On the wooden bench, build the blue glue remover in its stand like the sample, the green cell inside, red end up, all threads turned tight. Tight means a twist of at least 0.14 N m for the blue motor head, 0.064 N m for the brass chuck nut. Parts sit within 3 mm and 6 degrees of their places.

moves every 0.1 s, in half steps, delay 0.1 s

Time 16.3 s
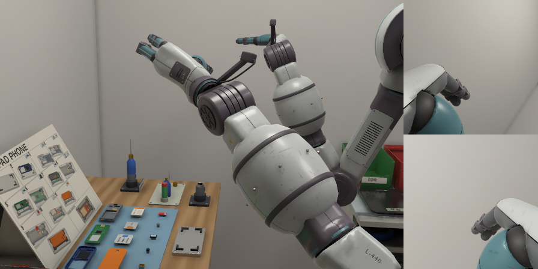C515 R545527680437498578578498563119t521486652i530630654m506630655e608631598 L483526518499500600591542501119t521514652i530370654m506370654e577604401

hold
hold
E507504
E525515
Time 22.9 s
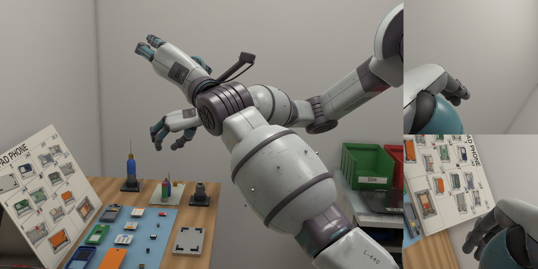C515 R472604604460577549410476464030t521533653i534583655m509583654e602590661 L483526518499500600591543501119t521514652i530370654m506370654e576604401

R512550507514490481500e496484509
R508528505508494490500
hold
hold
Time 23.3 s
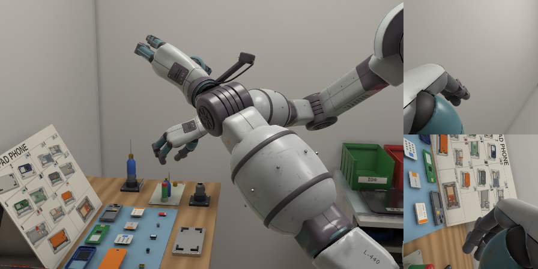C515 R474613605465577554411490456030t521533653i534583655m509583654e602588663 L483526518499500600591542501119t521514652i530370654m506370654e577604401

hold
hold
R489518509476502485500
R481534519452504469500
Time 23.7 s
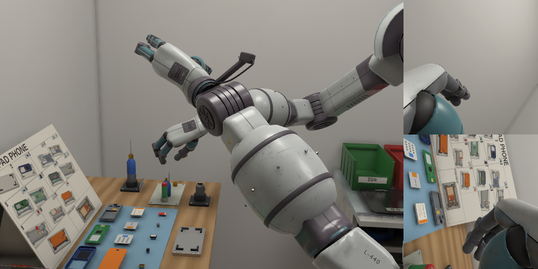C515 R474614605466578552410490457030t521533653i534583655m509583654e602587663 L483526518499500600591542501119t521514652i530370654m506370654e577604401

R477538524443504463500
R480542525444504465500
R481544522446504468500
R483548518454504473500
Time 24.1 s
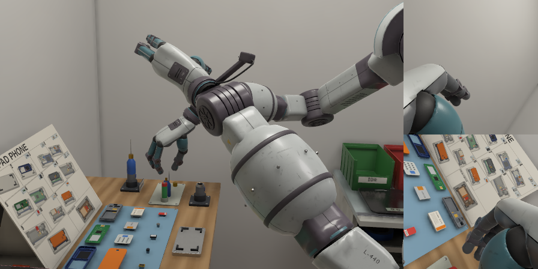C515 R470623609491598517408498462030t521533653i534583655m509583654e600585664 L483526518499500600591542501119t521514652i530370654m506370654e577604401

R490548511471504485500
R497546507
R501540502
R500528500
